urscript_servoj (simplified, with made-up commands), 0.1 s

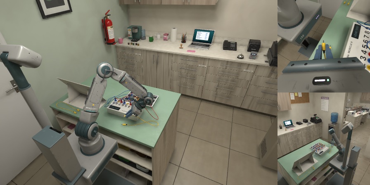R joints -5 38 -50 116 35 92 -9, 352 -103 146, -35 65 -68, 86 51 4, 12. Torso joints 570. Base. Camera -372 -651 996, 70 42 -58, 47 -88 -6
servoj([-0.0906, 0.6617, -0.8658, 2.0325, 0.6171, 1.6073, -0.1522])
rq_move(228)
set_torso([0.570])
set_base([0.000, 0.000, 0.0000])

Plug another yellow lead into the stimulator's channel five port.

servoj([-0.1526, 0.5346, -0.8841, 1.9071, 0.4337, 1.6721, -0.1806])
rq_move(255)
set_base([0.000, 0.000, 0.0002])
